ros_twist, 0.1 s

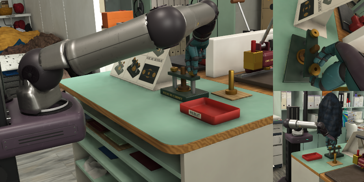R 614 117 113, -1 -3 -100, 30 95 -3, 31, tips 15 24 125, 24 70 126, 6 70 126, -10 43 57, -22 42 52. Camera -53 -908 382, 38 89 -27, 91 -41 -7

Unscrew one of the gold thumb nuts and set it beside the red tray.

twist: {linear: {x: 0.002, y: 0.000, z: -0.004}, angular: {x: 0.00, y: 0.01, z: -1.64}}
gripper: {position: 0.031}
thumb: {thumb_x: 0.000, thumb_y: 0.000, thumb_z: 0.000}
index: {index_x: 0.000, index_y: 0.000, index_z: 0.000}
middle: {middle_x: 0.000, middle_y: 0.000, middle_z: 0.000}
ring: {ring_x: 0.000, ring_y: -0.004, ring_z: 0.013}
little: {little_x: 0.004, little_y: -0.021, little_z: 0.018}
